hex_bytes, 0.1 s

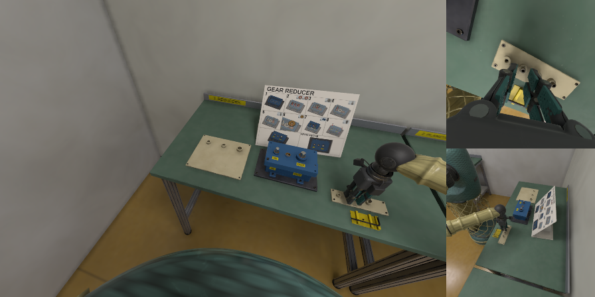R 503 629 352, 0 100 0, 99 -1 -13, 24. Base. Camera 669, 0 72 70, 100 0 0

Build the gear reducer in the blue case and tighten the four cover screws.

7FE7F980E800800800C9A800800800
